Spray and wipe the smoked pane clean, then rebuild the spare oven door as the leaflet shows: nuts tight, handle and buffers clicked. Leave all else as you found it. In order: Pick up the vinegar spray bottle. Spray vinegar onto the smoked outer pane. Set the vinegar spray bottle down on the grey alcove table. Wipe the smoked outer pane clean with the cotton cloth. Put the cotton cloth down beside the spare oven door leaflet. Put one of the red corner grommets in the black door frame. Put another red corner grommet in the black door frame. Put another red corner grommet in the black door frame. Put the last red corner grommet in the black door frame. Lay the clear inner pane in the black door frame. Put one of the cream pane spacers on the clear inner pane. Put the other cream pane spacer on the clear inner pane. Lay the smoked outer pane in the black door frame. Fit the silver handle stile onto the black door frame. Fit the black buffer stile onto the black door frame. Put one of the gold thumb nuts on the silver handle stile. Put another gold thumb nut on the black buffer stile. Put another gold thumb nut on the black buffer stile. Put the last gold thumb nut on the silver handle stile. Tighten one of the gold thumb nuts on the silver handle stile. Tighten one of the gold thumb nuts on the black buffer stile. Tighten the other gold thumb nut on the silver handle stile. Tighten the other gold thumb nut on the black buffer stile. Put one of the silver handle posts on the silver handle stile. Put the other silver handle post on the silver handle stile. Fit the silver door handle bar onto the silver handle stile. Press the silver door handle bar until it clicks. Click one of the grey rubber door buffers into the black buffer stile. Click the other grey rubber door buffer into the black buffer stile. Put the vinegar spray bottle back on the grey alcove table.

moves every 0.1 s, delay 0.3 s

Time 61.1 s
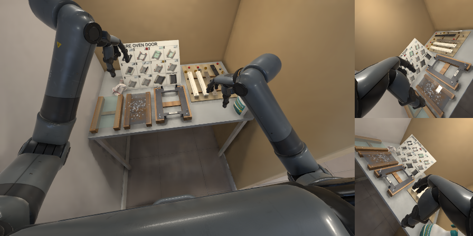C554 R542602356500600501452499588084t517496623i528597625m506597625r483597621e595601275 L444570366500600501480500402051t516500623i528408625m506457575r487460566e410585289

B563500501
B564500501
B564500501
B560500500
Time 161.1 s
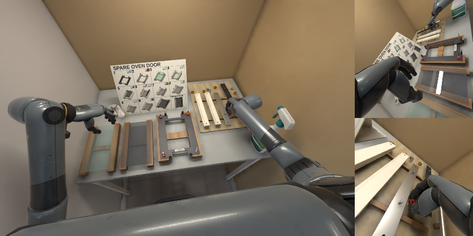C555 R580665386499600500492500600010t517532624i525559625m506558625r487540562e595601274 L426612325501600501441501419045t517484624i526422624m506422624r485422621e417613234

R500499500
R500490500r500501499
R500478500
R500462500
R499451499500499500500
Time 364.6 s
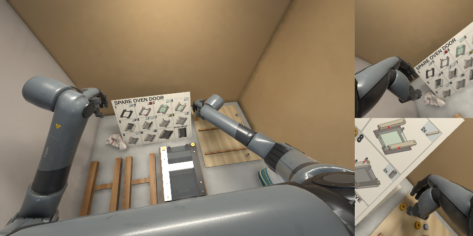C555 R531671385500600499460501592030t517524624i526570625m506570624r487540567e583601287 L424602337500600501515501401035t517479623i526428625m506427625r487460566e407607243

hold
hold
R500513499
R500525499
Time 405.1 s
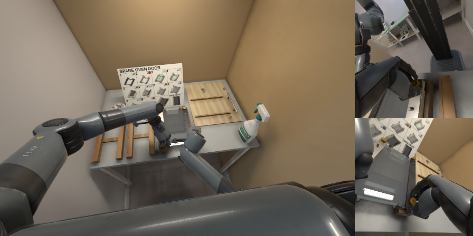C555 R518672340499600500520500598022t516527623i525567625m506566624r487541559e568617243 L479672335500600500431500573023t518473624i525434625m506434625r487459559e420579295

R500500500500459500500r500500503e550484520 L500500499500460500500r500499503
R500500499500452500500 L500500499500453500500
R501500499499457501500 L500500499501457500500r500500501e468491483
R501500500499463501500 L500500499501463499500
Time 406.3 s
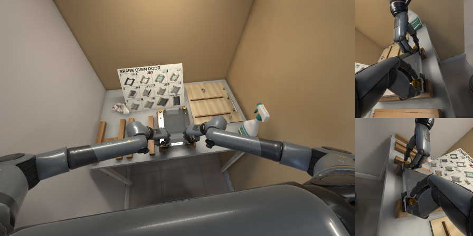C555 R519673339500600500404500528023t517527623i525567625m506567624r487540566e605585285 L479672334501600499421500439023t517473624i525434625m506433624r487460567e397590266

R499499500499449500500 L500501500501449501500
R498499500499446500500 L500500500501446501500
R499499500498446500500 L500500500501446501500e560525479
R499500500498455500500 L500500500501455501500
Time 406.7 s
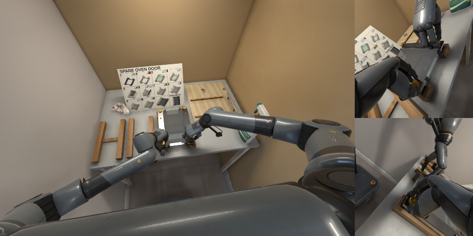C555 R519673340500600501408501462023t517527623i525568625m506566625r487540566e596581299 L479673335502600499477500403023t517473624i525434625m506433624r487460567e412610246

R499499501499467499500 L500500500500467501500e533507503
R499500500500482499500r500500501 L500500500500481501500
R499500499500494499500
L500500499
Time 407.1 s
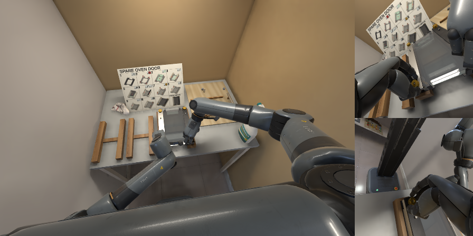C555 R519673340500600500451500413023t517527623i525567625m506566625r487540566e581582307 L479673334502600500542500409023t517473624i525434625m506433624r487460567e432617240

R500499499
Rt500501500i500498500m500497500 Lt500498500i500504499m500502500
Rt500504500i500495500m500494500 Lt500495500i499506499m500504500
Lm500504500
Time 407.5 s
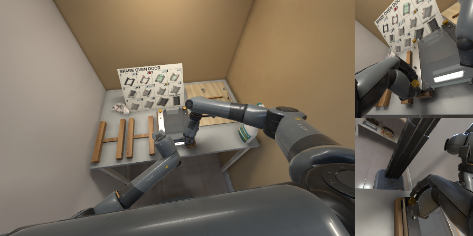C555 R519673340500600500456500410023t517527623i525567625m506566625r487540567e579582308 L479672335501600501548500412023t517473624i525434625m506433624r487460567e434617241

Rt500504500i500495500m500494500 Lt500495500i500499500m500504500
R500500500500501500500t500501500i500498500m500498499 L500500500500501500500t500501500m500504500
R500500500500510500500t501509497i500495498m500495497r500500498 L500500500500510500500t500499500i500501500m500499500
R500501500500522500500t502517495i499492497m500493496r500500497 L500500500500522500500t501492498i500504499m500502499r500500499
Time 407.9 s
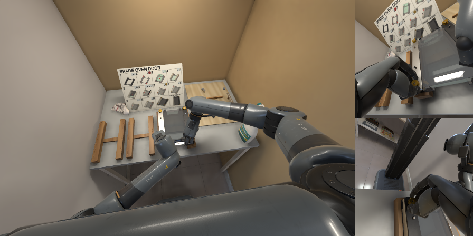C555 R519673340500600500456500410016t517530624i525564625m506561625r487540567e580582308 L479673334501600501548500412016t517470624i525437625m506437624r487460567e434617241

R500501500500536500500t502519493i499491496m500492496e529498485 L500500500500536500500t501485496i499507499m500505498r500500497e458489504
R501500499500547500500t503519494i499490497m500492497r500500497 L499500500500548500500t502483494i499508498m500507497
R501500499500552501500t503518494r500500497 L499500500500553500500t502482494i499508498m500508497r500500497
R501500499501552501500r500500497 L499500500500552500500t502480493i499508497r500500497e447465533
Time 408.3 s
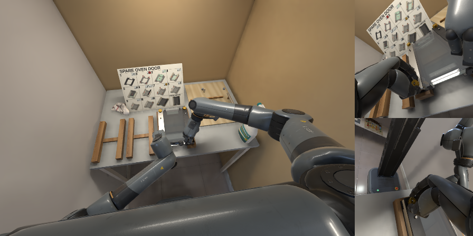C555 R519673340501600500430500429013t516531623i525563624m506559624r487540564e586581305 L479673335501600501518500402015t517469624i525438624m506438624r487460565e424615242

R500501499501548500500r500500497 L499499501500548499500t501481494m500508497r500500497
R500501499500543501500e521510467 L499499501499544499500r500500497
R500500498500539501500i499489497r500501497 L500500501499540499500r500500497
R499500498501536501500 L500500501500535499500
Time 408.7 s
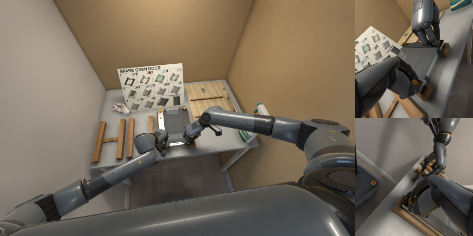C555 R519673340501600499400501497013t516532623i525563625m506559624r487540561e601580294 L479673334500600501444501417013t517468623i525439624m506438624r487460561e402601255

R498500498501532501500 L499499501500532500500r500499498
R498500498501530500500r500501498 L498500502499530500500e508457547
R498501499501531500500 L498500502499530500500e514472535
R498501499501532500500 L499500502500532500500r500499499
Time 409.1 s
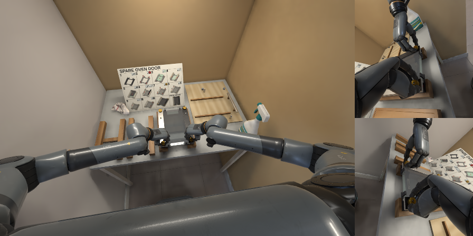C555 R519673339500600499413500550013t516532623i525562625m506559624r487541558e605590277 L479672334500600501409501459013t517468624i525439624m506438624r487459558e396581276

R498500499500533499500 L500500502500533500500
R498500499500536499500 L500500502499536500500
R498501499500544499500 L500500502499544500500
R498500499501548499500 L501499502499548500500
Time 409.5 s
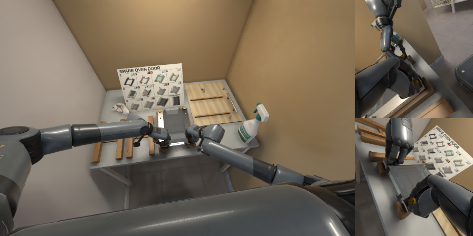C555 R519673340499600499446500584013t515532623i525563625m506559624r487542556e595605259 L478673335500600501400500505013t518467623i525438624m506438624r487458557e402575287

R498500500501540499500t505518494r500501500 L501499501499541500500e538502519
R498500500500528499500 L501499501500528500500
R498500500500514500500 L502499501500514500500t500482493m500509496r500499499
hold
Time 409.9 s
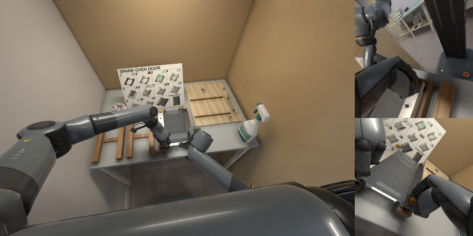C555 R519673340499600500507500600012t515532623i525562625m506559624r487542556e573616244 L479673335501600500423500564013t518467623i525438624m506438624r487458557e417578294

R498500500500501499500
hold
hold
Rt503512497i499493498m500496499 Lt500488496i500506498m500506497
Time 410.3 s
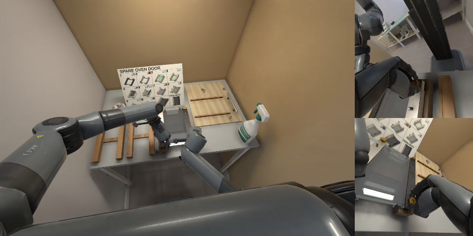C555 R519673340499600500520500598012t516532623i525563625m506559624r486543556e568617243 L479673335501600500431500572013t517467623i525438624m506438624r486457556e420578295

Rt501503500i500498500m500499500 Lt500497500i500501500m500501500
Rt500499500i500501500m500501500 Lt500501500i500499500m500499500
Rt500499500i500501500m500501500 Lt500501500i500499500m500499500
Rt500498499i500502499m500502499 L501500500t500501500i500498500m500498500
Rt500498500i500502500m500502500 Lt500502500i500498500m500497500
Rt500497500i500503500m500503500 L500500500i500498500
Rt500498500 Lt500501499
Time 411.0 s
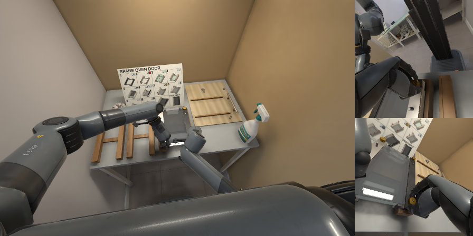C555 R519673340499600500520500598017t516529623i525565625m506561625r486543556e568617243 L479673335501600500431500572018t518470624i525436625m506436624r486457556e420578295

Rt501500500m500502500 Lt500501500i500501500r500501501
Rt500501500m500501499 Li500501500r500501505
R500500500500496500500m500500499 L500500500500497501500t499501500i500499500r500503506
R501500500500486500500m500499500 L500500499500487501500t499501500i500499500r500502507
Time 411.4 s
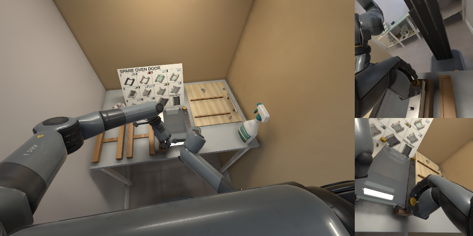C555 R518673340499600500520500598022t516527623i525567625m506564625r486543556e568617243 L479673335501600500431500572021t518471623i525434625m506434625r486457556e420578295

R501500500500474500500 L499501499500474500500r500501505
R501500499500460500500m500501501r500500501e550484519 L499500499500459499500r500500504e464496483
R500500499500453501500m500501500 L500500499500453500500
R501500500499457501500 L500500499500458500500
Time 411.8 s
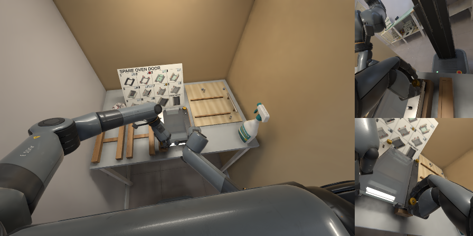C555 R519673340500600500499500600021t516528623i525567625m506564624r486543556e575616245 L479673335500600500418500557022t517472624i525434625m506434625r487460564e415578293

R501500500499464501500 L500500500501464499500r500500501
R501500500499468501500 L500500500501467499500
R500500500499469500500m500501500r500499502 L501500499500469499500e484508480
R500499500500470500500t501500500r500498503 L502499498500471499500e486529465
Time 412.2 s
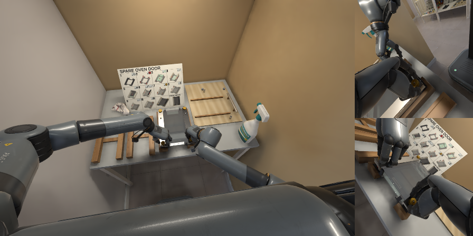C555 R518673339500600500440500580022t516528623i525567625m506565624r486543557e596605259 L478673335499600500400499497023t517473624i525434625m506434625r487460566e401575286

R501499500499471501500m500501500r500498506 L502500498501471499500
R501500500499470501500t501499500m500501500 L500500499501470500500
R502500501499466500500i500499499r500499505 L500500500501466500500
R502500502499462499500e489474542 L501500501501462500500
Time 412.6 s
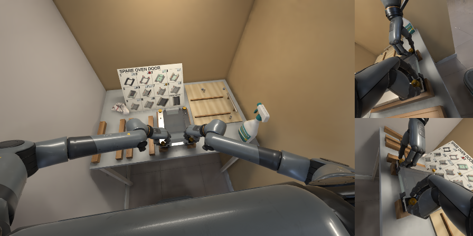C555 R518673339500600500411500545022t517528623i525567625m506566624r487541561e605590277 L479672334501600499411500454023t517473624i525434625m506434624r487460567e396584273

R502500502499458499500r500500502 L500501501501457501500
R499499500499453500500 L499500501501452501500
R498499499498449501500m500501501 L499500500501448501500
R499499500498447500500i500499501 L500500500501447501500e559530473
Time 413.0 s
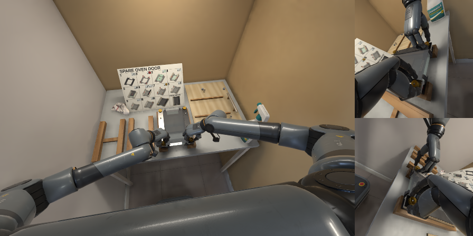C555 R520673339501600500401501490022t517527623i525567624m506565624r487540565e601579294 L480672334502600499450500413023t517473624i525434625m506434624r487460567e404603253

R499499501499449500500 L501501500501450501500
R499499501499460500500 L501501501500460502500e544511497
R499500500499473499500 L500500500500473502500e525504506
R499499500500487499500r500500501 L500499500500487501500
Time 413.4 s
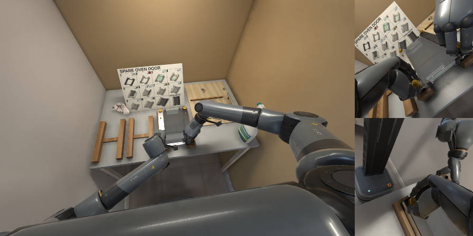C555 R519673340499600500436500424023t517527623i525567625m506567625r487540566e585581306 L479672335502600501524500403023t517473624i525434625m506434624r487460567e427616240

L500500499500496501500
hold
hold
Rt500503501i499494500m500495500 Lt500496500i500504500m500504500
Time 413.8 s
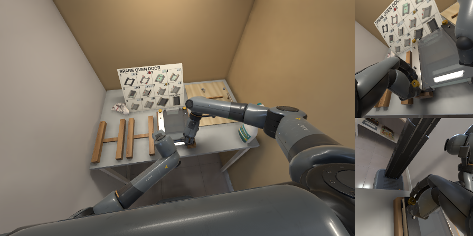C555 R519673340500600500456500410023t517527623i525566625m506567625r487540567e580581308 L479673334501600501548500412023t517473624i525434625m506434624r487460567e434617242

Rt500504501i499493500 Lt500495500i500505500m500505500
Rt500504500i499493499m500495500 Lt500495500i500505500m500505500
Rt500506500i500498499m500494500 Lt500501500i500505500m500505500
Rt500502500 Lt501494498i500503499m500503499r500500499
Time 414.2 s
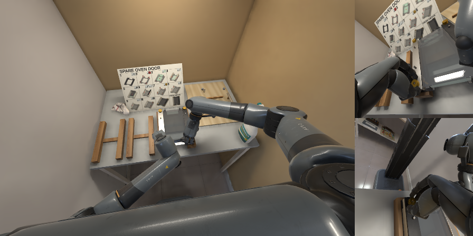C555 R519673340500600500456500410018t517529624i525563626m506563625r487540567e580581308 L479673334500600501548500412017t517470624i525436625m506437625r487460567e434617242

Rt500504499i500495499m500499499 Lt501487496i500506498m500505497r500500497
Rt501511497i499491498m500496497r500500498 Lt502479493i499509496m500508495
Rt502517495i499488497m500493496r500500497 Lt502481494m500508496r500500497
R500500500500504500500t502517494i499488496 L500499500500504500500i499510497m500509497r500500497
R500500500500514500500r500500497 L499499500500514500500r500500497
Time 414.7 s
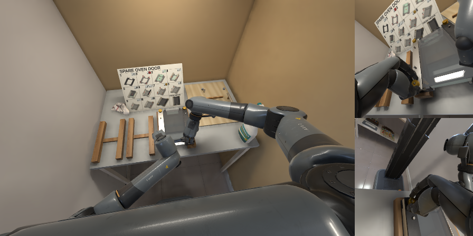C555 R519673340500600500456500410015t517530624i525562625m506561625r487540567e580581309 L479673334500600501548500412014t517469623i525438625m506438624r487460565e434617242

R500500500500527500500m500493497r500500497 L499500500500528500500r500500497
R500500500500541500500m500492497e532497482 L499500500500542499500e452486506
R500500500500550500500t503518494i499488496r500500497 L499500500500550499500t502481494m500508496r500499497
R501501500500553500500t503520493m500491496 L499500500500553500500e445469526
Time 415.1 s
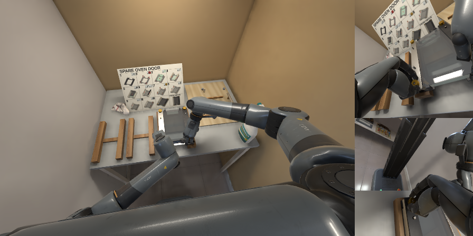C555 R519673339500600500443500418013t516531623i525561625m506560624r487540563e584582306 L479673334500600500534500406013t517468623i525438625m506439624r487460561e427616241

R501501500501551500500r500500497 L500500500500551500500
R501501499501546501500r500501497e526504469 L500500500499546499500r500499498
R501501499501542501500i499487496e519516463 L500500500499542499500
R500501499500538501500 L500500500499538499500
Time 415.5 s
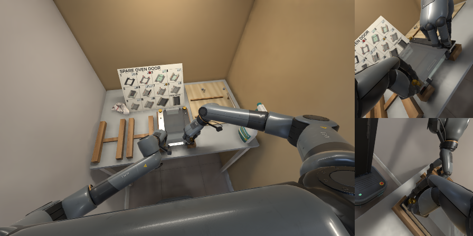C555 R519673340501600499402501478012t516532623i525561625m506560624r487540560e600579296 L479673335500600501461501408013t517468623i525438625m506439624r487459558e405604252

R499500499501533501500r500501499 L500500500499533499500
R499500499501530500500 L499500501499530500500
R499500499501529500500 L498500501499529500500e510462542
R499501499501530500500 L498500501500530500500
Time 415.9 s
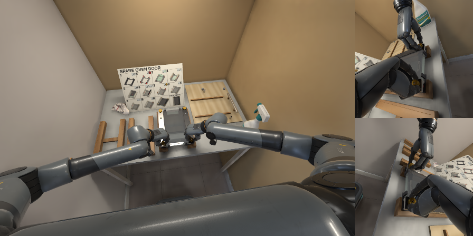C555 R519673339500600498408500538012t516531623i525561625m506560624r487541557e605588280 L479673334501600501415501447013t517468623i525438625m506439624r487458557e396584273

R499501499501532500500 L499500501500531500500e516495518
R499500499500533499500 L500500501499532500500e517513507
R499500499500536499500 L500500501499537500500
R499501499500545499500 L500500501499546500500
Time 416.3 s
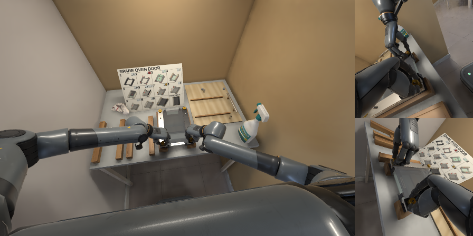C555 R518673340499600499434500575012t516531623i525561625m506560624r487542556e597603261 L478673335500600501401500490013t517467623i525438625m506439624r487458556e400574286

R499500499500547499500 L500500501500547500500
R499500499500539499500 L500500501500538500500
R499500499501526499500t505520493i499487495r500501500 L500500500499526501500
L500500500499512501500
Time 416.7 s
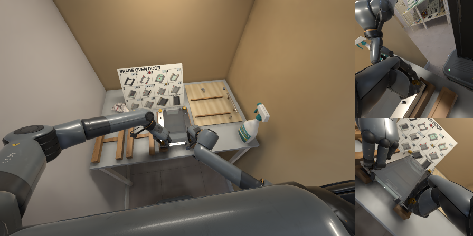C555 R519672340498600499488500599012t516531623i525561625m506560624r487542556e577615246 L479672335501600501412500548013t517467623i525438625m506439624r487458556e413579292

R499500499500503499500
Rt504517495i499488496m500494498
Rt503514496i499489496m500495498
Rt502508498i499494498m500497499 Lt500490497i500506498m500504498
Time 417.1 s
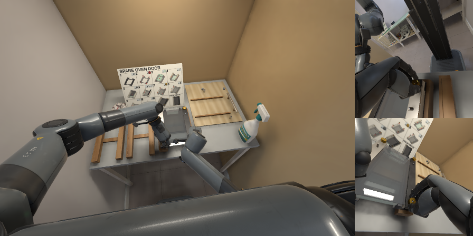C555 R519672340499600501519500598012t517531623i525561625m506559624r486543556e568617243 L479673335501600500431501573013t517467623i525438625m506439624r487458556e420580294

Rt500501500i500499500m500499500 Lt500499500i500501500m500501500
Rt500499500i500501500m500501500 Lt500501500i500499500m500499500
Rt500499500i500501500 L500500500t500501500i500498500m500498500
Rt500498499i500502499m500502499 Lt500501500i500498500m500498500
Rt500498500i500502500m500502500 Lt500502500i500497500m500497500
R500500500t500496500i500504500m500504500 Lt500503500m500497500
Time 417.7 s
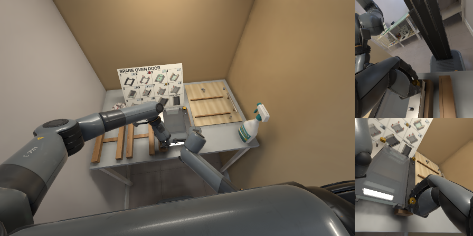C555 R519672340499600500520500598016t517530624i525564626m506561625r486543556e568617243 L479673335500600500431500573017t517470624i525436625m506437624r487458556e420580294

Rt500498500i500503500m500503499 Li500498500m500498500r500500501
Rm500502499 Lr500501505
Ri500502500m500501500r500499502 Lr500502506
R500500500500495500500i500500499r500499505 L500500500500495500500r500502506
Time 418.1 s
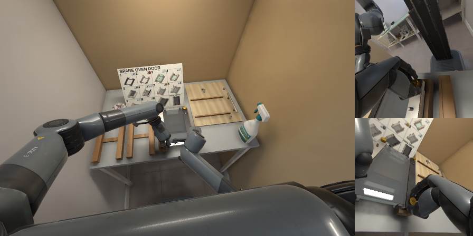C555 R519672340499600500520500598023t517527623i525567625m506565624r486543556e568617243 L479673335500600500431500573022t517472624i525433625m506434624r487458557e420580294

R500500500500484500500i500499500r500499505 L500500500500484500500r500501505e485497495
R500500500500470500500r500499505e538489511 L499500499500471500500i500501500r500500504
R501500500500457500500r500499505 L499500499501457500500
R501500500499453501500r500499504 L500500499501452500500
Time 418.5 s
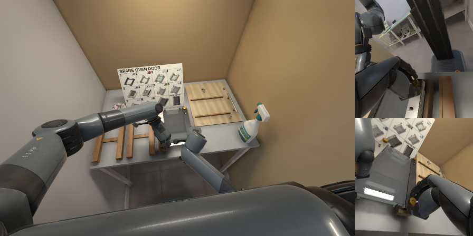C555 R519673340500600500509500600023t517527623i525567625m506566624r487542561e572616244 L479673335500600500424500565023t517473624i525433625m506434624r487460564e417579293

R500500499499457501500r500499502 L500500500500458499500e470492483
R500500500499462501500 L500501500500463499500
R501500501499465501500 L501500500500465500500e481505479
R501500500499467500500 L501500499500467499500e484523467
